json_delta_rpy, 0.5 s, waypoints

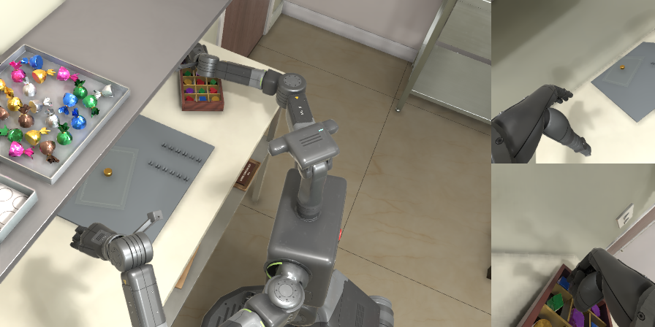R 570 -718 48, 22 -35 -91, 49 -77 41, 0, tips 21 44 80, 17 48 124, 6 44 75, -10 40 66, -22 39 60. L 495 238 267, 6 -17 -98, -94 33 -11, 96, tips 15 12 123, 21 -106 124, 4 -106 125, -13 -107 122, -28 -104 102. Base. Camera 157 868 1495, 5 -63 -77, -96 -24 13

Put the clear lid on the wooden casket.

{"right": {"position": {"x": 0.4, "y": -11.0, "z": 19.6}, "rotation": {"roll": 19.7, "pitch": 12.2, "yaw": 2.4}, "thumb": {"thumb_x": 0.8, "thumb_y": 0.4, "thumb_z": -0.1}, "index": {"index_x": -0.5, "index_y": -0.1, "index_z": 0.2}, "middle": {"middle_x": -0.7, "middle_y": -0.3, "middle_z": 0.6}, "ring": {"ring_x": 0.0, "ring_y": -0.3, "ring_z": 0.5}, "little": {"little_x": 0.2, "little_y": -0.5, "little_z": 0.6}}, "left": {"position": {"x": 0.5, "y": 0.0, "z": -0.1}}, "base": {"forward": 0.1, "left": 0.0, "turn_left": 0.0}}
